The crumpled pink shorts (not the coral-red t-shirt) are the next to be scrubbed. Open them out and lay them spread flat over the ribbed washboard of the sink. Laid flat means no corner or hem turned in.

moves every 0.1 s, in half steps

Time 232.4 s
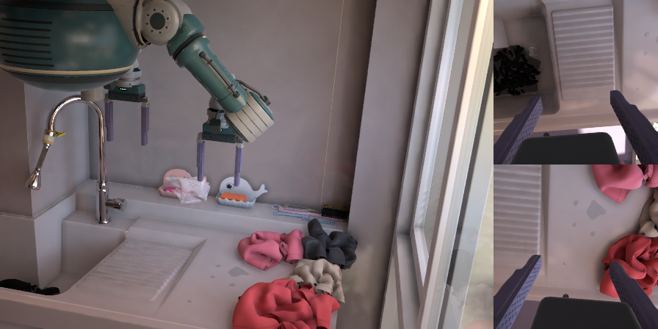C519 R489620569500600500597500478080e504565515 L430603585500600500597500478080e376546597

hold
R503500503501498498500 L499500502500502500500
R506500507501494496500 L501500503503506499500
R514502514500486494500 L502500507504512500500
R522502521502480490495 L503502510507518498500
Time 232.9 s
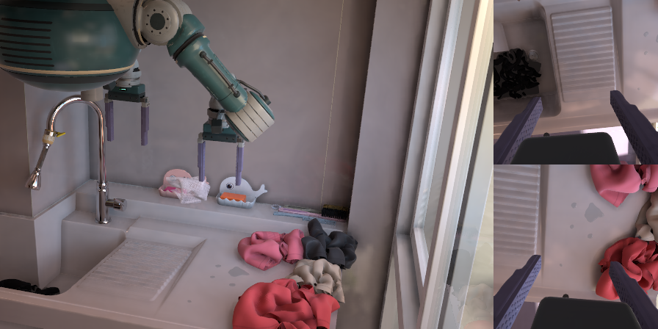C519 R490620570502600501598498482080e504565516 L430603585500600501596500474080e376546598

R530502528504474484500 L505502515510524497500
R533502532505468482500 L504502517510528495500
R535504537505464481500 L504502519510530495500
R537504538505464481495 L504500517512530496500
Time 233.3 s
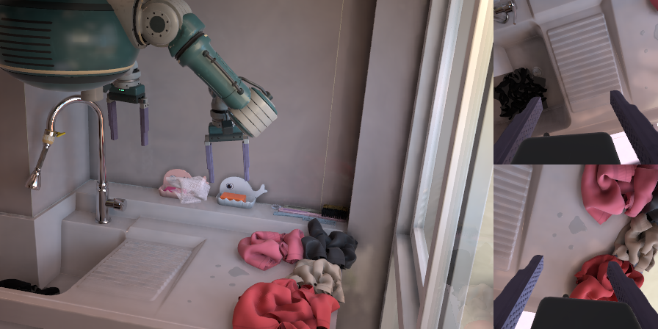C519 R497621576513599505599487503075e506564521 L431603589504600508590500456080e375544598

R537502538505464481500 L506500517512530496500
R535502537505466481497 L506502517511532498500
R534502539507466481500 L506502519510532497500
R536502540507464481500 L506502517512530496500
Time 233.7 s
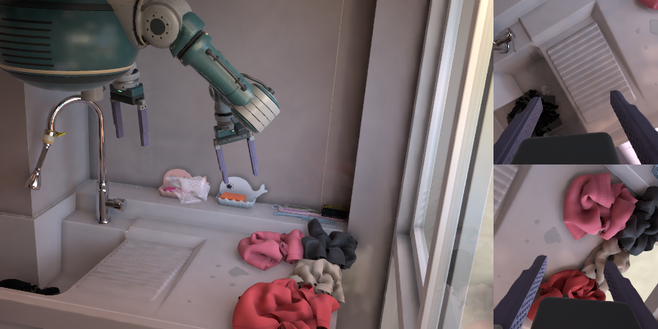C519 R504621584524596513593473525067e507562524 L432603592508599514578502438080e374543599

R536502540505464481500 L506502517512530496500
R534502539505464481495 L506502517512530496500
R533502538505466482500 L506500517510532495500
R534500539505466481500 L506500517510532495500
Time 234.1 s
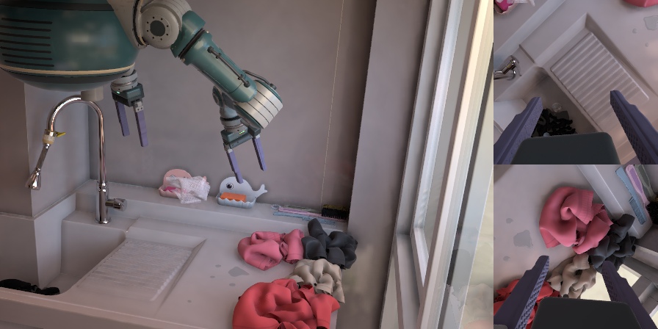C519 R511622592532592523579461546062e508560525 L434604596515597520563506423080e372542600

R534500541505466481500 L504500517512530496500
R534500541505464481495 L506502517512530496500
R534502539505464481500 L507502515512530496500
R533502538505464481500 L507500515511530498500
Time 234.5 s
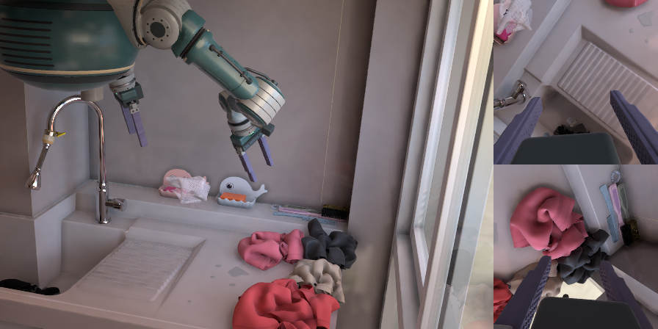C519 R518622600537586534560450562057e509559527 L435604599522595524546511412080e369541600

R533502538505464482500 L505500515511530498500
R532500540506466483496 L506500517510530495500e483486504
R531500537506468483500 L507502515510530495500
R526500533505470482500 L506502513510526497500
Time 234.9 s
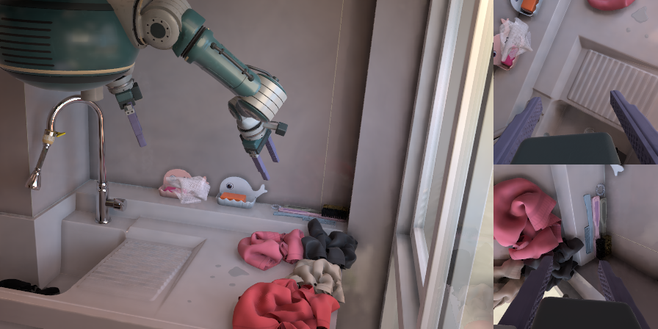C519 R524622608538580546537441572053e510558528 L436604602530592525527517405080e366539601

R520500525503476486500 L505500510507520498500
R514500518504484491500 L503500508505514498500
R507500509501492496500 L500500504503508499500
R503500503501496498500
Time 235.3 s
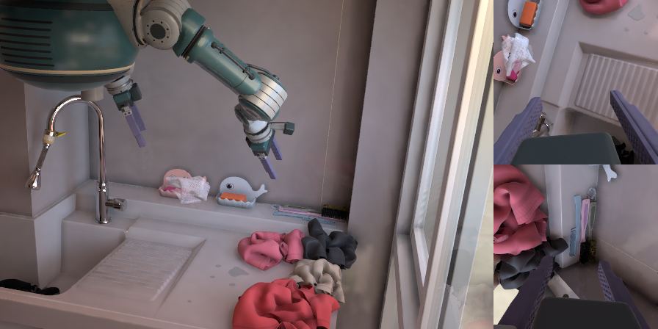C519 R528622612537577552523438575053e510557528 L437604604534591525516521404080e364538601

hold
hold
hold
R498502499
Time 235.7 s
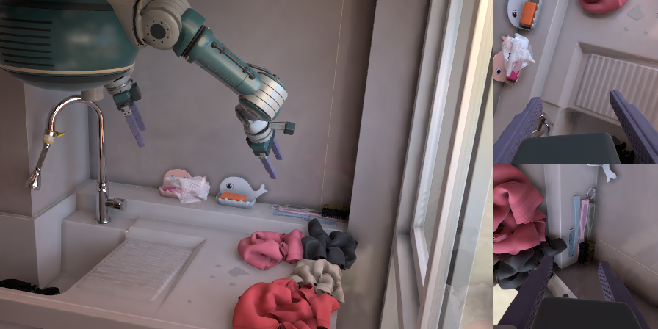C519 R528622612537576553522438575053e510557528 L437604604534591525516521404080e364538601

R498508499e500508500 L500508500e500508500
R500518500e500520500 L500518500e500520500
R500532500e500532500 L501532498e500532500
R500542500e500540500 L500542500e500540500
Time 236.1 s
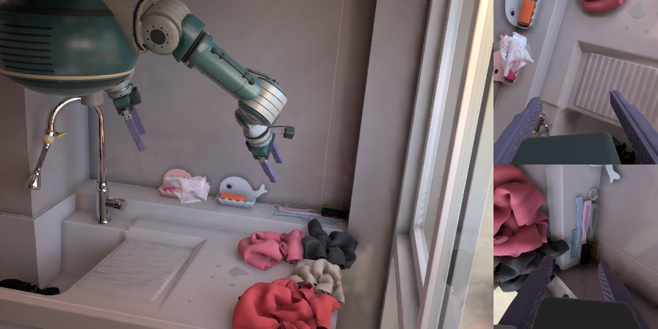C519 R528626612537577553522438575053e510561528 L437608604533591525516521404080e364542601

R500552500e497548501 L500554500e501548498
R500552500e497550501 L500554500e501550498
R500552500e497548501 L500550500e500550500
R500546500e500546500 L500544500e498546499
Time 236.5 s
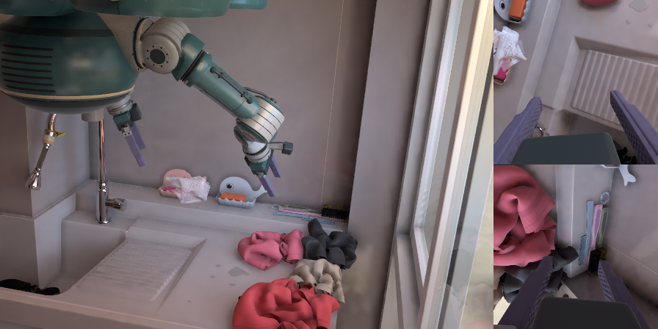C519 R528637612537577553522438575053e510570529 L437618604533591525516521404080e364551601

R500544500e500546500 L500544500e500544500
R500544500e500546500 L500546500e500544500
R500546500e500544500 L500546500e500544500
R500542500e502542501 L500542500e500544500
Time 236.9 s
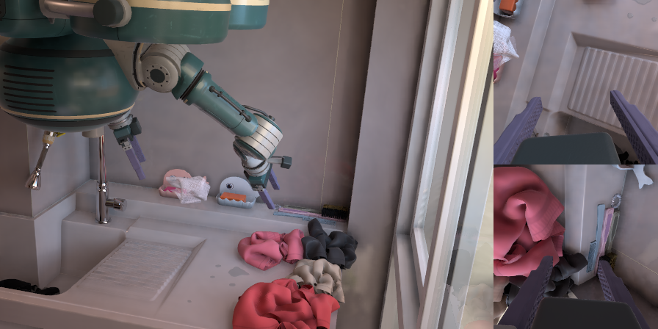C519 R528646612537577553522438575053e510580529 L437627604533591525516521404080e364561601

R500544500e500544500 L500544500e500546500
R502544501e500544500 L500544500e500544500
R500546500e500546500 L500546500e500544500
R500542500e501544498 L500542500e500544500
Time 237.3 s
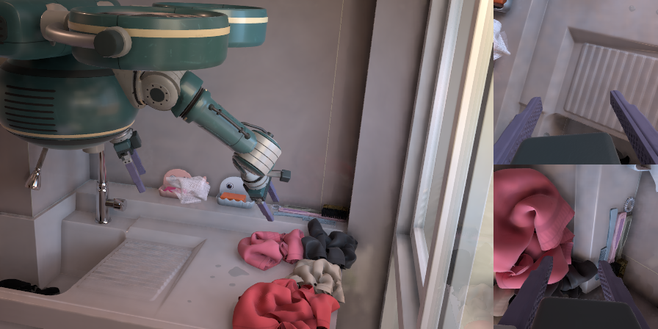C519 R528655612537577553522438575053e510588529 L437636604533591525516521404080e364570601

R500544500e500544500 L500544500e500544500
R500542500e500542500 L500542500e500542500
R500538500e503540499 L500538500e499540502
R500526500e505534498 L500526500e499534502
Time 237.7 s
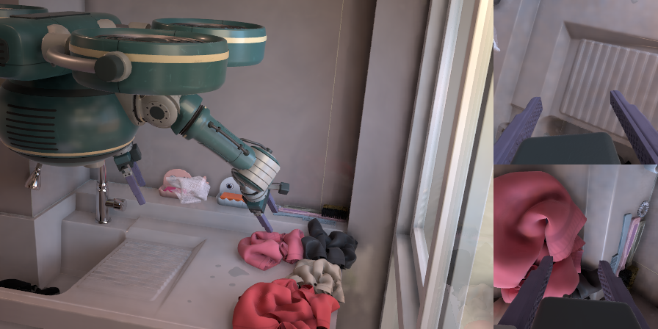C519 R528663612537577553522438575053e510597528 L437645604534591525516521404080e364578601

R500514500e505520498 L500514500
hold
R500502500
L500502500
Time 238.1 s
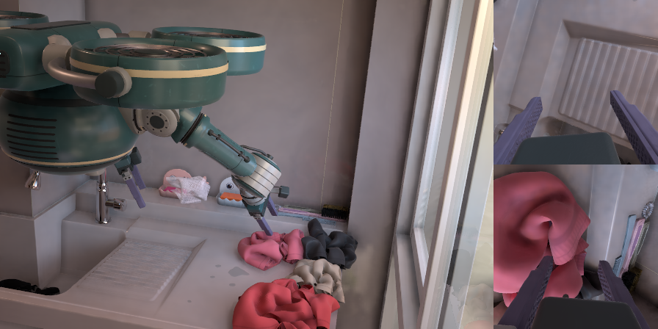C519 R528665612537576553522438575053e511600528 L437646604533591525516521404080e364581601

hold
hold
R501504503
R503510503
R505518508
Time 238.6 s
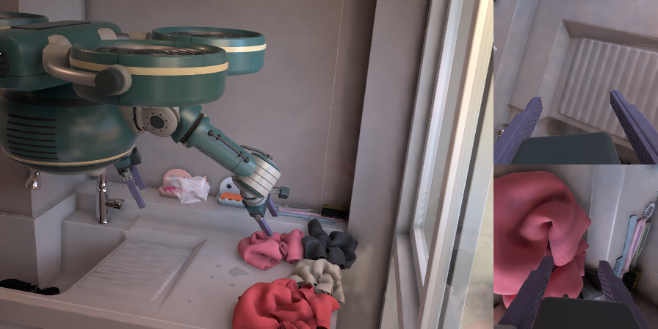C519 R528666612537577553522438575053e510600529 L437647604533591525516521404080e364581601

R508526512
R511532517
R511538517
R511536517
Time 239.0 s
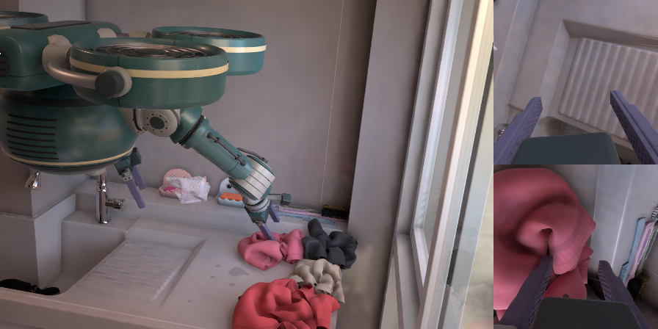C519 R530672615537577553522438575053e507603533 L437647604533591525516521404080e364581601

R510532514
R507522509
R504514506
R503508503
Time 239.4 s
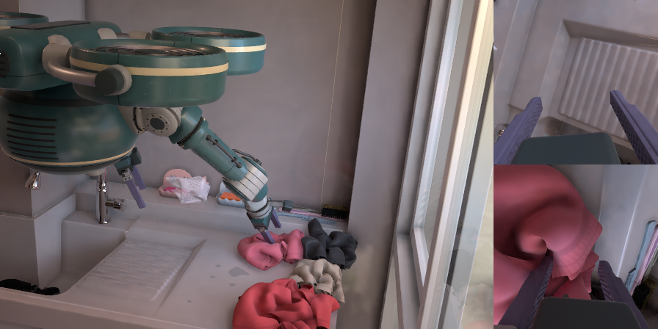C519 R532677617537577553522438575053e504605536 L437647604533591525516521404080e364581601

hold
hold
hold
R500502500502500501460
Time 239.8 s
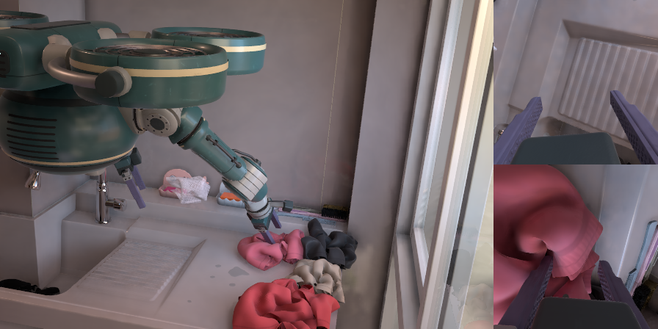C519 R532677617537577552522438575053e504605537 L437647604533591525516521404080e364581601

R500502500502500501460
R500502500502500501460
hold
R500504500500500500500
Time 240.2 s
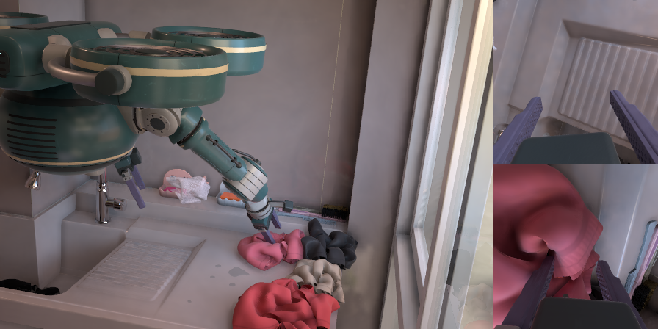C519 R532677617537577553523438575045e504605537 L437647604533591525516521404080e364581601

R500502500500500500460
R499500502500500500464
hold
hold
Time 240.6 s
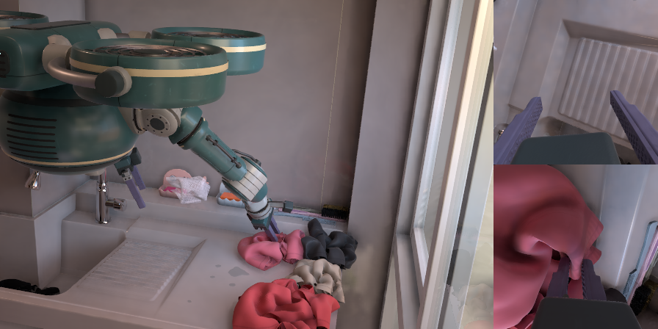C519 R532677617537577553523438575010e504605537 L437647604533591525516521404080e364581601

hold
hold
hold
hold
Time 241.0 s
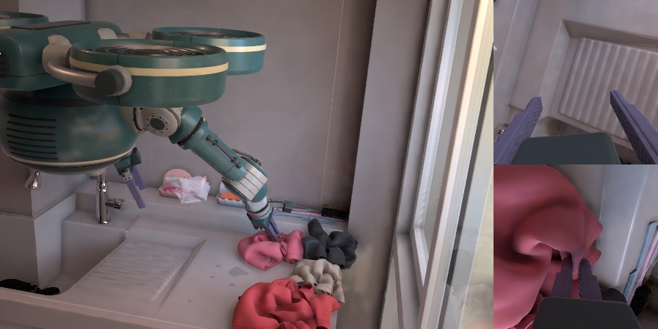C519 R532677617537577553523438575007e504605537 L437647604533591525516521404080e364581601

hold
R500496500 L500496500
R500484500e498484499 L500484500e500482500
R503466499e498466499 L500466500e500464500
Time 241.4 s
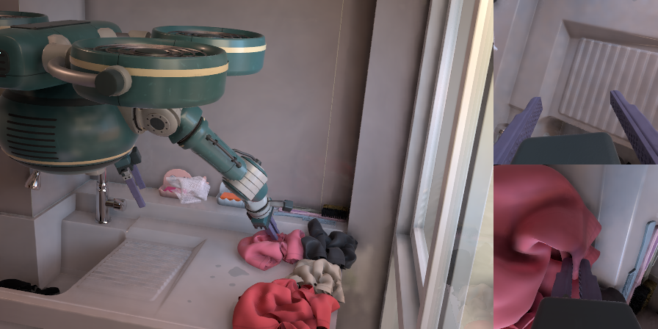C519 R531676617537577553523438575007e504604537 L437645604533591525516521404080e364580601

R502452501e501452498 L500452500e500452500
R500444500e506450496 L500444500e499448502
R500448500e505452498 L500448500e499452502
R500454500e501456498 L500454500e500456500
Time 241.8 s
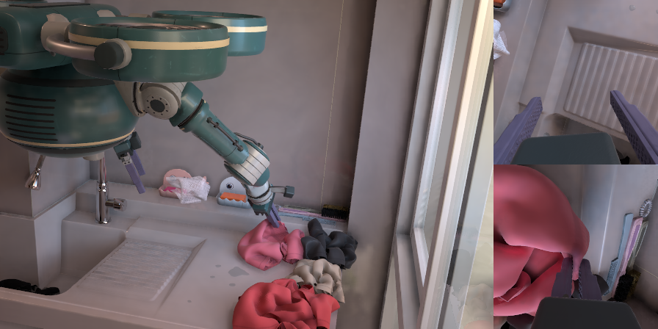C519 R532665617537577553523438575007e505594536 L437635604533591525516521404080e364569602

R500464500e495460502 L500466500e501462498
R500478500e494470504 L502478501e501472498
hold
hold
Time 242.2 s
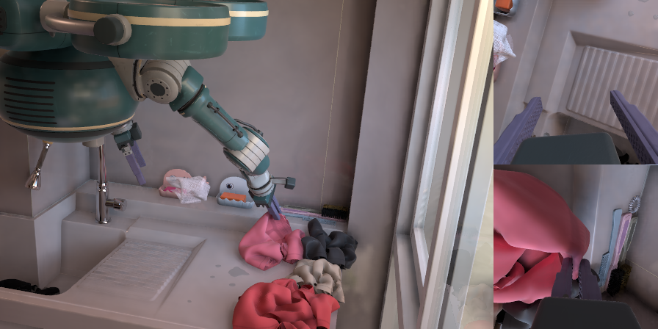C519 R532660617537577553523438575007e504588537 L437630604534591525516521404080e364564601

hold
hold
hold
hold
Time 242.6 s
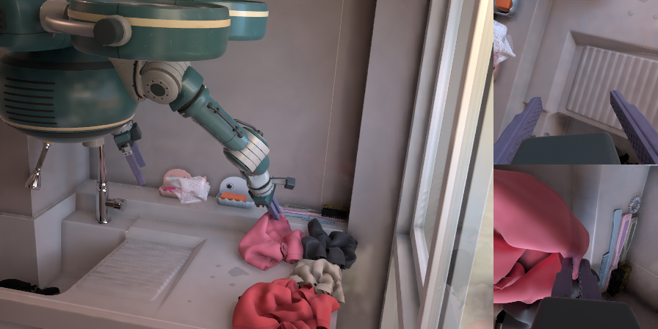C519 R532661617537577553523438575007e504588537 L437630604534591525516521404080e364564601

R498492499501504503500
R494484498502506507500
R489470494501512513500
R486458491502518518500 L500500500
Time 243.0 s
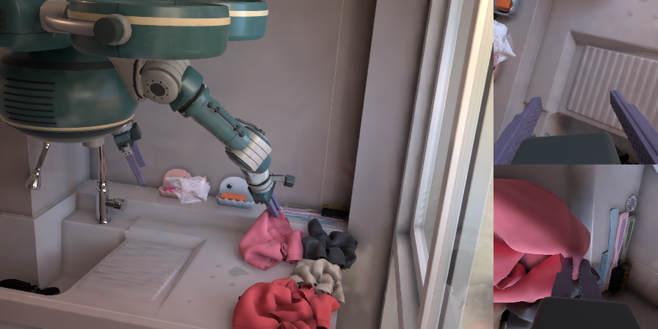C519 R531657617535578552529438573007e505587535 L437630604533591525516521404080e364564601

R481446488502524524500
R479440488503528527500
R477436487504530529500
R477436487504530529500
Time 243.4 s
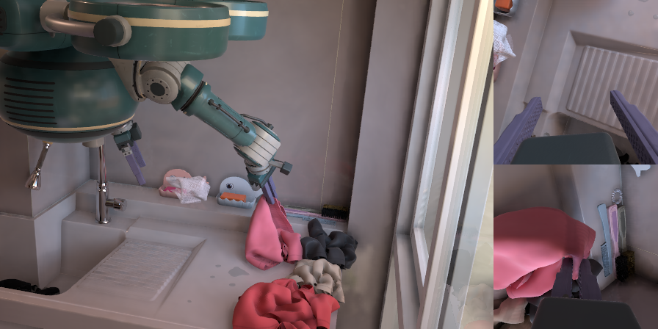C519 R526646614531583547551444565007e510583532 L437630604534591525516521404080e364564601

R477436487504530529500
R477434487504528529500
R477436487501528530500
R476436489501530530500
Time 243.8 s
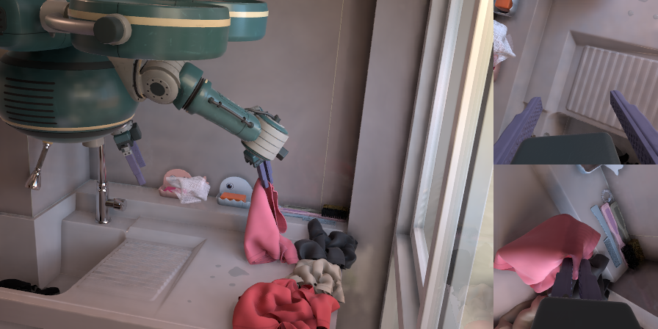C519 R522633611523587544573455551007e513578530 L437630604534591525516521404080e364564601

R476434489504530529500
R476434489504530529500
R476434489504530529500 L500500500
R476436491502528529500
